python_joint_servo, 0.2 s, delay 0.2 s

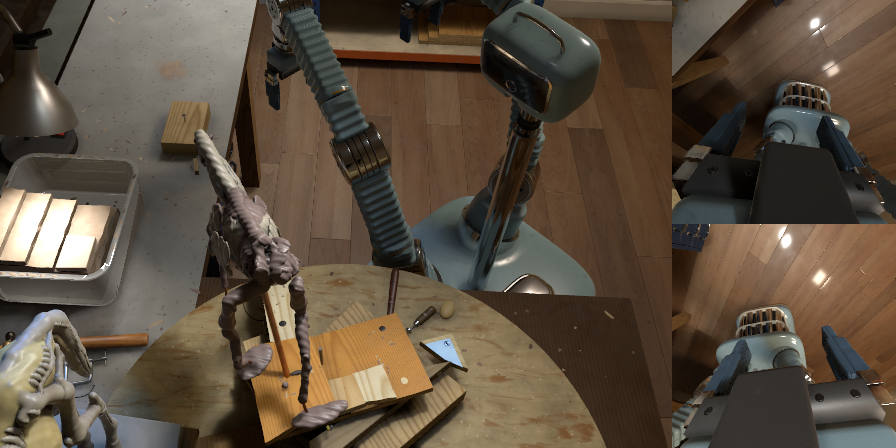R joints -22 11 2 65 -20 111 18, 425 -203 888, 0 0 -100, 0 -100 0, 94. L joints -38 14 -19 56 -16 116 13, 425 203 916, 0 0 -100, 0 -100 0, 94. Torso joints 201. Camera -478 920 1933, 44 -42 -79, -67 -74 2
right.servo_j([-0.392, 0.185, 0.035, 1.140, -0.349, 1.945, 0.319])
right.gripper.move(0.094)
left.servo_j([-0.670, 0.248, -0.331, 0.976, -0.280, 2.033, 0.231])
left.gripper.move(0.094)
torso.move(0.201)

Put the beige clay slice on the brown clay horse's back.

right.servo_j([-0.375, 0.172, 0.048, 1.182, -0.347, 1.917, 0.326])
left.servo_j([-0.624, 0.228, -0.265, 1.024, -0.296, 2.007, 0.251])
torso.move(0.238)
